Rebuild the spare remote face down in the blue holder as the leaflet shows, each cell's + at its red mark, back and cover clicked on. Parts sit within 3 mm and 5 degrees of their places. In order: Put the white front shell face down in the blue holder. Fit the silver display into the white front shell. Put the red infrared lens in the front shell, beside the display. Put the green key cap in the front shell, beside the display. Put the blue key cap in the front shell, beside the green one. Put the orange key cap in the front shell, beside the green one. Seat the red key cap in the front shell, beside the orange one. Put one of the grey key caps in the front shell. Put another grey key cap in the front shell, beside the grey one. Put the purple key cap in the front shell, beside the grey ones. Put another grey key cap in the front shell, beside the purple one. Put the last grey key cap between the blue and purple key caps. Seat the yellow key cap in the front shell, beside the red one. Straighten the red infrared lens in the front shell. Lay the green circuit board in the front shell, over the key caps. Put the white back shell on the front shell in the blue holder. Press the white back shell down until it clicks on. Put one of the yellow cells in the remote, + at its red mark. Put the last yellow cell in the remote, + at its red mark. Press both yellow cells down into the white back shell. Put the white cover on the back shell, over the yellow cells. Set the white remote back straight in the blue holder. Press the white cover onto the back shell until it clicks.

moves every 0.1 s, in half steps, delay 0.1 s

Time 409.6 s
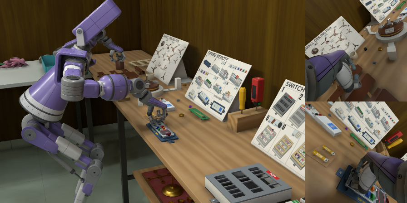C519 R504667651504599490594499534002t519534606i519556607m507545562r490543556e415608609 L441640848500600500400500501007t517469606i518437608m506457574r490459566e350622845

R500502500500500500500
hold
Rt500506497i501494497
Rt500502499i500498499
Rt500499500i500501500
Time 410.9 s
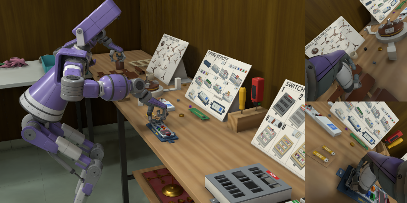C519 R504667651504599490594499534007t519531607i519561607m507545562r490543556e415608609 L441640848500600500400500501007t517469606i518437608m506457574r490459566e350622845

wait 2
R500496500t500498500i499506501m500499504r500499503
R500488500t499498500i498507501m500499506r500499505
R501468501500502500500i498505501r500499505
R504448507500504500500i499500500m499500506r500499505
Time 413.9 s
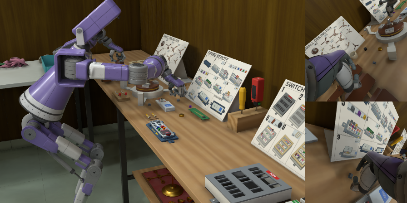C519 R533666735500600500589500454010t517529606i518565608m507543574r490541566e480614677 L441640848500600500400500501007t517469606i518437608m506457574r490459566e350622845

R503528503
R501518501
hold
R500504500
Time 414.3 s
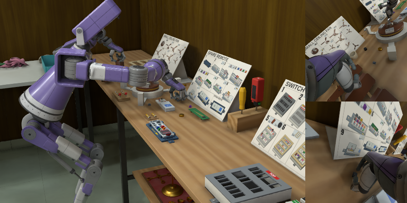C519 R533671736500600500589500454010t517529606i518565608m507543574r490541566e480617678 L441640848500600500400500501007t517469606i518437608m506457574r490459566e350622845

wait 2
Rt500504500i500495500
hold
Rt500504500i501494500
Ri501494500
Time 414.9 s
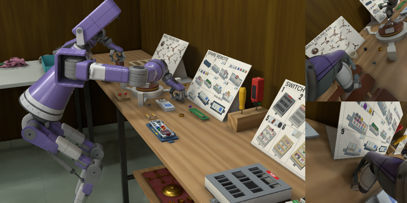C519 R533671736500600500589500454005t517532607i518561608m507543574r490541566e480617678 L441640848500600500400500501007t517469606i518437608m506457574r490459566e350622845

Rt500502500i501494500
Rt500499499i500499499
Rt500501498i500498498
Rt501503497i501497497m500500497r500500497
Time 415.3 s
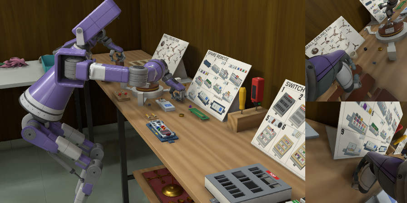C519 R533671736500600500589500454003t517532606i519557608m507543574r490541566e480617678 L441640848500600500400500501007t517469606i518437608m506457574r490459566e350622845

Rt501504498i501496498
Rt501505498i501494497m500500497r500500497
Rt500506498i501493497m500500497r500500497
Ri501492497m500500497
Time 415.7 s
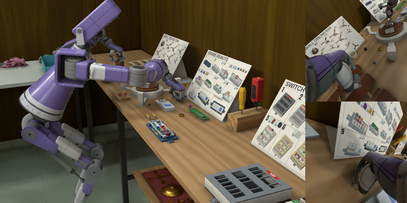C519 R533671736500600500589500454001t518534606i519557608m507543571r490541562e480617678 L441640848500600500400500501007t517469606i518437608m506457574r490459566e350622845

Rt500507497m500500497r500500497
R500498500
Ri502491495m500500497r500501497
R500492500
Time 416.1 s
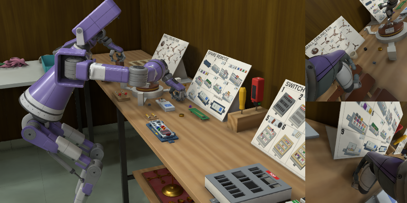C519 R533671736500600500589500454001t518534606i518557608m507543567r490541559e480617678 L441640848500600500400500501007t517469606i518437608m506457574r490459566e350622845

R499482499
R499468496500498500500m500501498r500501498
R499452493500496500500e501470486
R495438486499492501500e501460480
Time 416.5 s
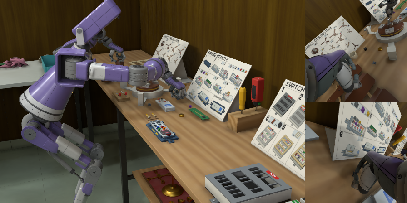C519 R533666735500600500589500455001t518534606i519556608m507544564r490542556e480613676 L441640848500600500400500501007t517469606i518437608m506457574r490459566e350622845

R490426474499490501500e497456463
R484428461497486503500
R479436443496482501500
R473456427494478502500
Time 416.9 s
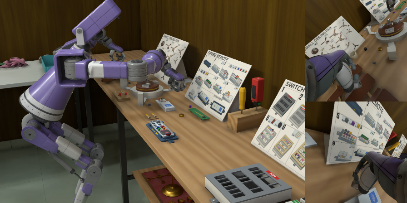C519 R531652729500600498593500463001t518534606i519556608m507544564r490543556e478606667 L441640848500600500400500501007t517469606i518437608m506457574r490459566e350622845

R467474414494476502500
R463488407494474502500e454492394
R462496400494472502500e443492393
R461500398493472504500
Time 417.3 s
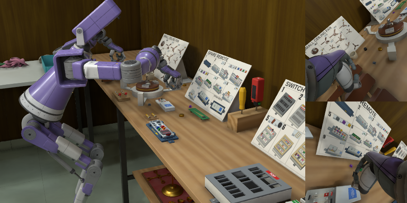C519 R524647711500600494598499480001t518534606i519556608m507544564r490543556e469604645 L441640848500600500400500501007t517469606i518437608m506457574r490459566e350622845

R460500397493472504500
R461502401494472502500
R460500397493472501500
R461500398494472500500
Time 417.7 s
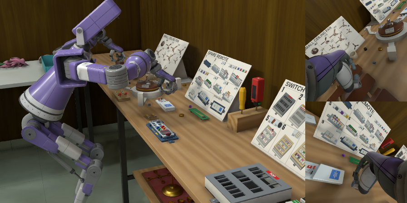C519 R515647690500599489600500500001t518534606i519556608m507544564r490543556e452605626 L441640848500600500400500501007t517469606i518437608m506457574r490459566e350622845

R460502397494472500500
R462508403494474500500
R463516407494476500500
R464530411494478500500
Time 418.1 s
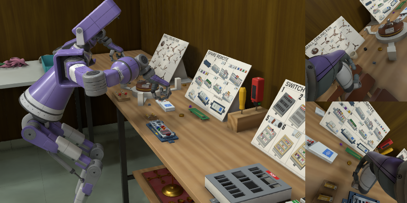C519 R507648669504599485598499520001t518534606i519556608m507544564r490543556e429606613 L441640848500600500400500501007t517469606i518437608m506457574r490459566e349622845

R468544419496482501500
R474554432497488500500
R479556443497492500500
R484548461
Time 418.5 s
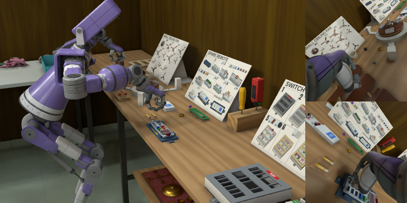C519 R501657653506598483595500531001t518534606i519556608m507544564r490543556e413606609 L441640848500600500400500501007t517469606i518437608m506457574r490459566e350622845

R490534474500496500500
R494520484
hold
hold
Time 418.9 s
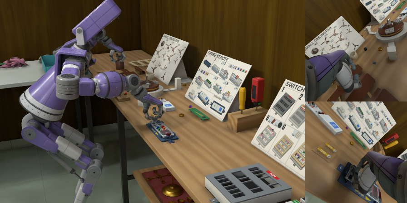C519 R499663648506598483594500534001t518534606i519556608m507544564r490543556e410606609 L441640848500600500400500501007t517469606i518437608m506457574r490459566e350622845

hold
R501506501499500499500
R503512503
R501514501
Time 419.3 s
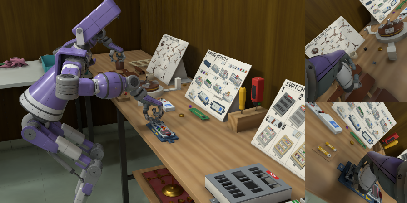C519 R499665648507598482594500534001t518534606i519556608m507544564r490543556e410606609 L441640848500600500400500501007t517469606i518437608m506457574r490459566e350622845

R500514500
R499510499
R497510500
R496510498
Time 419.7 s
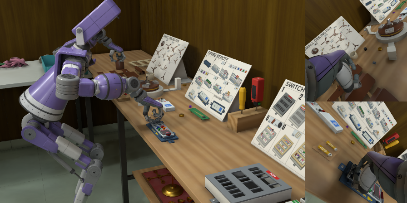C519 R499666648508598482594499534002t518534606i519556608m507544564r490543556e410606609 L441640848500600500400500501007t517469606i518437608m506457574r490459566e350622845

R495510497
R496510498
hold
R499508501500500503500
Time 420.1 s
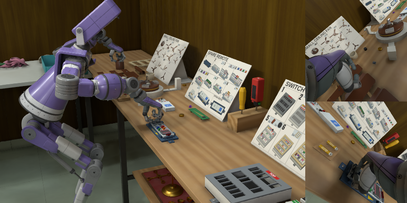C519 R499666648508598482594499534001t518534606i519556608m507544564r490543556e410606609 L441640848500600500400500501007t517469606i518437608m506457574r490459566e350622845

R500508503503500503500
R498510504504500504500
R498510504507500505500
R500508503510500505500
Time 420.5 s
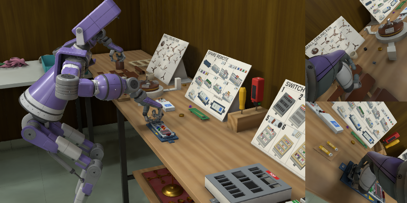C519 R499666649506599485594499533002t518534606i519556608m507544564r490543556e410606609 L441640848500600500400500501007t517469606i518437608m506457574r490459566e350622845

R499508501510500505500
hold
R499508501503500503500
hold
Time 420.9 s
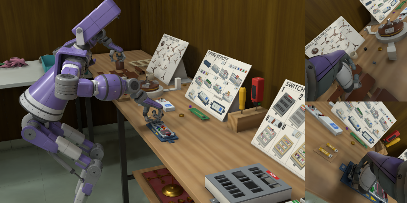C519 R499666649505599490594498533002t518534606i519556608m507544564r490543556e409606609 L441640848500600500400500501007t517469606i518437608m506457574r490459566e350622845

hold
hold
hold
Rt501506497i501494497m500501499
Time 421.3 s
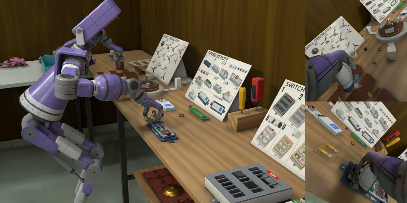C519 R499666649505599490594498533002t518534606i519556608m507544564r490543556e409606609 L441640848500600500400500501007t517469606i518437608m506457574r490459566e350622845

Rt500502499i500498499m500500499
Rt500499500i500501500m500499500
Rt500498500m500499501
Rt500498500i500502500
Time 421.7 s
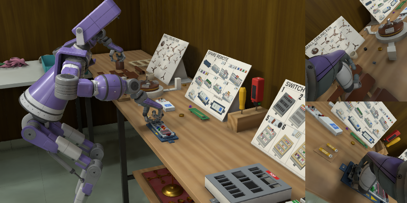C519 R499667649505599490594499533003t518532607i519557607m507544563r490543556e409606609 L441640848500600500400500501007t517469606i518437608m506457574r490459566e350622845

Rt500497500i500503501
Rt500497500i500505501
Ri499505502
R501504501t499500500i499506502
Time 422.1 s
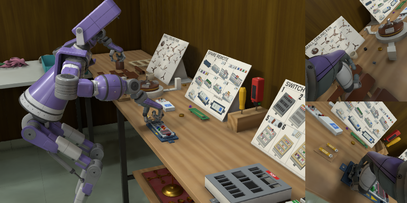C519 R499667649505599490594499533007t518529607i519558606m507544564r490543556e409606609 L441639848500600500400500501007t517469606i518437608m506457574r490459566e350622845

Rt500501500
Ri499506503
Rt500501500
Ri499507504
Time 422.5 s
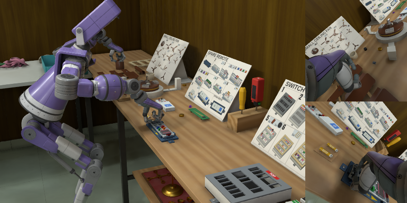C519 R498667649505599490594499533006t518530607i519559606m507544564r490543556e410606609 L441639848500600500400500501007t517469606i518437608m506457574r490459566e350622845

Rt500498500i499512504m500500501r500499502
R501500501i498513504m500500505r500499505
R501492501i497514504m500499507r500498506
R504478502t499500500i497514504m500499507r500499506
R507464505m500500505r500499505
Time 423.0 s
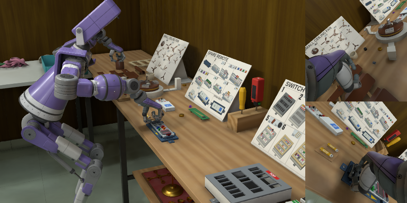C519 R498665649505599490594499533011t518528607i518564607m507543570r490541561e409606609 L441639848500600500400500501007t517469606i518437608m506457574r490459566e350622845

R511444509500504503500i499506501
R516426521501510501500i501496499m500501502r500500502
R533428540501518501500i501492498
R550444563503522503500i501492498
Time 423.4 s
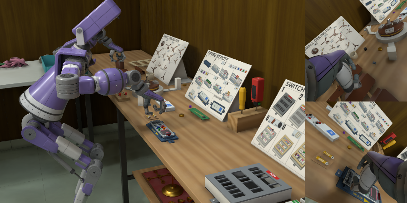C519 R501653652503600491596499529014t517528607i517571609m507544574r490540565e415606609 L441639848500600500400500501007t517469606i518437608m506457574r490459566e350622845

R566466581504528502500e616498528
R574486592504530502500e628490545
R579496601506532500500
R579500601506532500500
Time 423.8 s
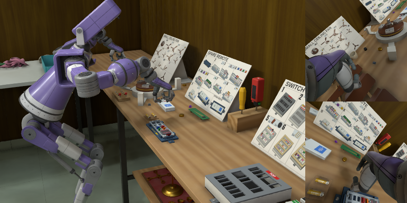C519 R515647669500600493600501509011t517528607i517565608m507544574r490540566e440605618 L441640848500600500400500501007t517469606i518437608m506457574r490459566e350622845

R579500601504532499500
R577504600504532499500
R575516597504530499500
R571532589504526499500
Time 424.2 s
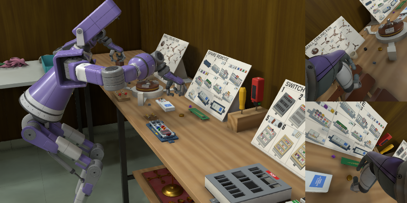C519 R531647690499600498599501486011t517529607i517565608m507544574r490540566e463605637 L441639848500600500400500501007t517469606i518437608m506457574r490459566e350622845

R560552577503518497500e559518584
R550566563501512499500e541524571
R534560542501508499500e525524550
R521546527
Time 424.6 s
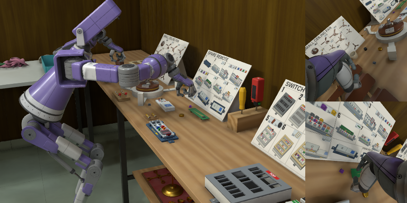C519 R543658705498600499597501474011t517529607i517565608m507544574r490540566e473609652 L441639848500600500400500501007t517469606i518437608m506457574r490459566e350622845

R509524510
hold
hold
hold
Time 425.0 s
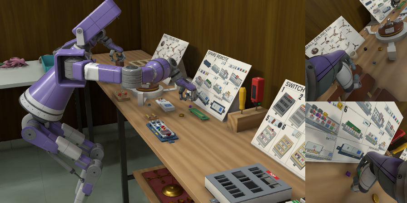C519 R545662707499600500596501473011t517529607i517565608m507544574r490540566e474611654 L441640848500600500400500501007t517469606i518437608m506457574r490459566e350622845

R505508503501504499500
R511516506501506499500
R515526511499508499500
R515530511499508499500
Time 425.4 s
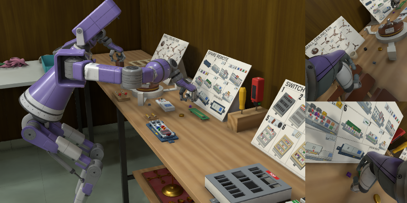C519 R546664708500600500595501470011t517529607i517565608m507544574r490540566e475612657 L441640848500600500400500501007t517469606i518437608m506457574r490459566e350622845

R509530508
R505526503
R501520501
R499512501
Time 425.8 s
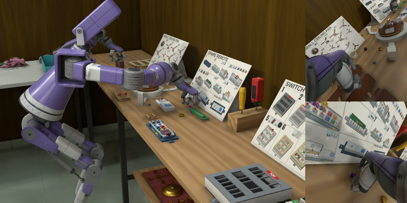C519 R548670709500600500595500467011t517529607i517565608m507544574r490540566e476615659 L441640848500600500400500501007t517469606i518437608m506457574r490459566e350622845

R500506500
hold
R500500500
hold
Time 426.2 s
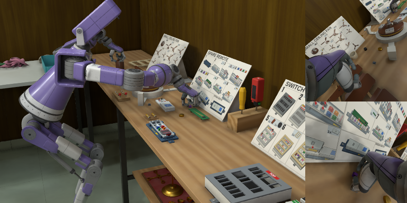C519 R548671710500600500595500468011t517529607i517565608m507544574r490540566e476616659 L441640848500600500400500501007t517469606i518437608m506457574r490459566e350622845

Rt500499500i500497500
Rt501502500i501495500
Ri501495500
Rt500504500i500495500
Rt500504500i501495500
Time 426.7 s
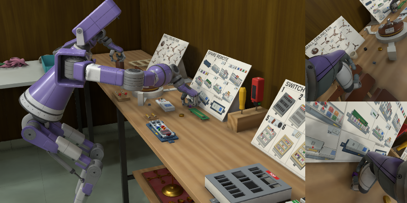C519 R548671710500600500595500468006t518531607i518560608m507544574r490540566e476616659 L441640848500600500400500501007t517469606i518437608m506457574r490459566e350622845

Ri501495500
Rt500503500i501495500
Rt500503500i500495500
Rt500500499i500499499
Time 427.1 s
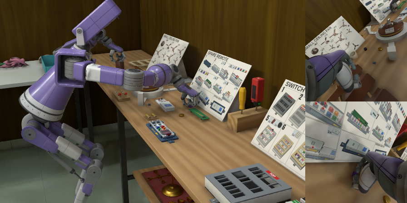C519 R548671710500600500595500468000t518534607i519555609m507544574r490540566e476616659 L441640848500600500400500501007t517469606i518437608m506457574r490459566e350622845

Rt500503497i500497497m500500499r500500499
Rt501506496i501494496m500500497r500500497
Rt501507496i501494496
Rt501507497i502492496m500500497r500500497
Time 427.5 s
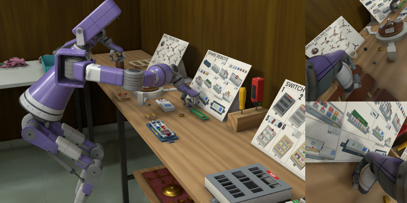C519 R548671710500600500595500468000t518535606i519555608m507544572r490540563e476616659 L441640848500600500400500501007t517469606i518437608m506457574r490459566e350622845

Rm500500497r500500497
Rm500500497
Rm500500497r500500497
hold
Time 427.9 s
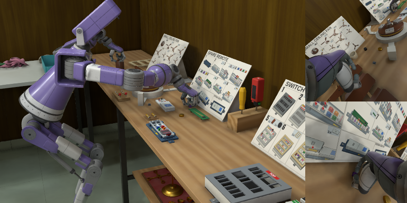C519 R548671710500600500595500468000t518535606i521554608m507544568r490540560e476616659 L441640848500600500400500501007t517469606i518437608m506457574r490459566e350622845

Rt501508497m500500497r500501497
R500498500
R500496500m500500497
R500488500r500501499
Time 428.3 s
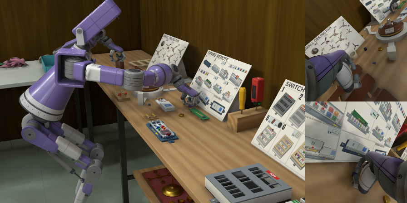C519 R548671710500600500595500468000t518535606i521554608m507544565r490541557e476615659 L441640848500600500400500501007t517469606i518437608m506457574r490459566e350622845

R499478499500502500500
R500462494i500492495m500501499r499501499
R499448490500502500500e498470489
R498434480500504500500e494462481
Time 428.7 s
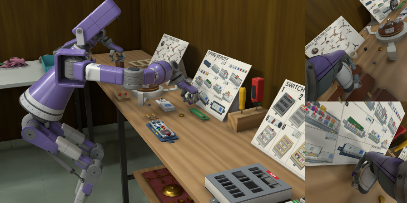C519 R548664709500600500594500467000t518535606i520554608m507545563r490543556e475612658 L441640848500600500400500501007t517469606i518437608m506457574r490459566e350622845

R496426469500506500500e493462480
R493434453500508500500e486470469
R491446436500510500500e480476456
R489464419500510500500e474484446
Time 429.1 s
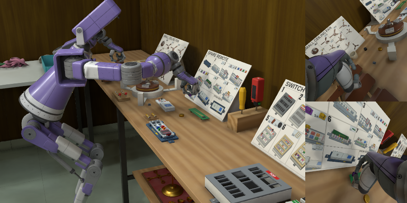C519 R546650699501600500592499461000t518535606i520554608m507545563r489543556e473605651 L441640848500600500400500501007t517469606i518437608m506457574r490459566e350622845

R489480409499512501500e467492444
R487488397500512500500e463498440
R485498396500512500500e456500438
R484504391500512503500e457506442
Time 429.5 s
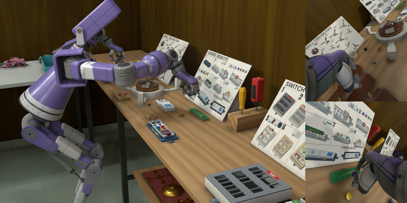C519 R543648679501600500589499454000t518535606i520554608m507545563r489543556e465605639 L441640848500600500400500501007t517469606i518437608m506457574r490459566e350622845

R488496393500512500500e458500449
R485504393500514500500e453502450
R484500391500514500500
R485500393500512500500
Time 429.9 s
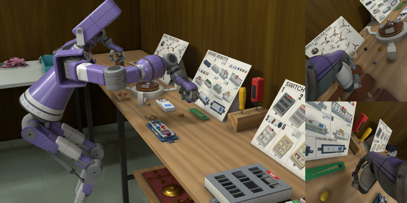C519 R540647657501600500584499446000t518535606i520554608m507545563r489543556e455605629 L441639848500600500400500501007t517469606i518437608m506457574r490459566e350622845

R485502393499512501500
R485498393500514500500
R485500396500512500500
R485504393500512500500
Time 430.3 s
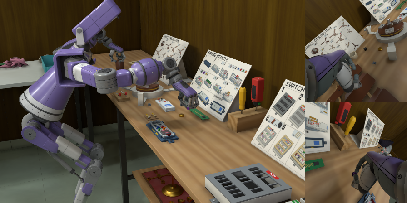C519 R537647634500600500579500438000t518535606i520554608m507545563r489543556e447606622 L441640848500600500400500501007t517469606i518437608m506457574r490459566e349622845

R487508397499512499500e467494478
R488518404499512499500e471498483
R487530410500510500500
R488548414500508500500
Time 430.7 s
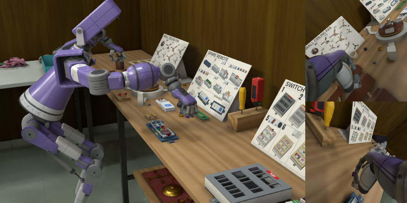C519 R534651614500600500574500432000t518535606i520554608m507545563r489543556e441606618 L441639848500600500400500501007t517469606i518437608m506457574r490459566e350622845

R489558424500506500500
R491558441
R494554454499504499500
R496540469
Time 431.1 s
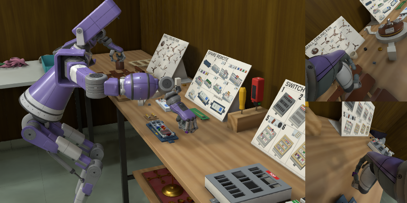C519 R532662601500600500571500430000t518535606i520554608m507545563r489543556e439609617 L441640848500600500400500501007t517469606i518437608m506457574r490459566e350622845

R497528479
R498512489
hold
hold
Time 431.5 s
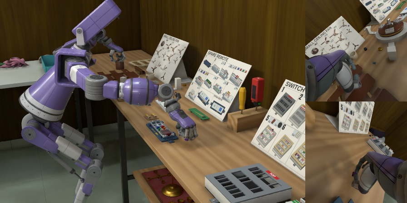C519 R532666598501600500571499430000t518535606i520554608m507545563r489543556e438611617 L441640848500600500400500501007t517469606i518437608m506457574r490459566e350622845

hold
R501504501t502507497r500501500
R501510501
R501516501
R500520500500500503500
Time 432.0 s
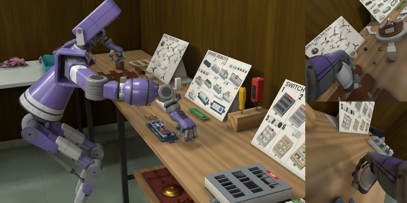C519 R532668598501600500571499430000t519535607i520554608m507545563r489543556e439611617 L441640848500600500400500501007t517469606i518437608m506457574r490459566e350622845

R500518500
R501514501
hold
R500504500
